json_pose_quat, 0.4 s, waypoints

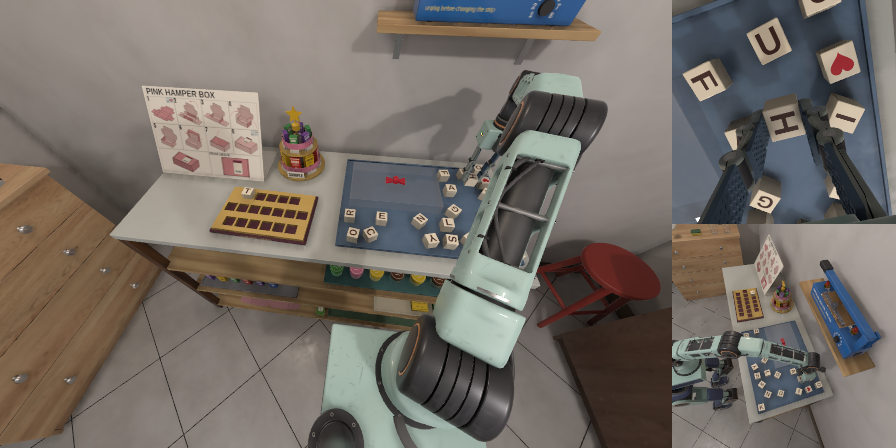R 643 -255 902, 0 0 -100, -3 -100 0, 33. Base. Camera -7 144 1431, 59 7 -81, 12 -99 0
{"arm": {"position": [0.643, -0.255, 0.902], "rotation": [0.000, -1.000, 0.016, 0.000], "gripper": 0.033}, "base": [0.000, 0.000, 0.000]}

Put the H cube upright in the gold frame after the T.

{"arm": {"position": [0.630, -0.181, 0.940], "rotation": [-0.001, -0.998, -0.061, 0.002], "gripper": 0.027}}
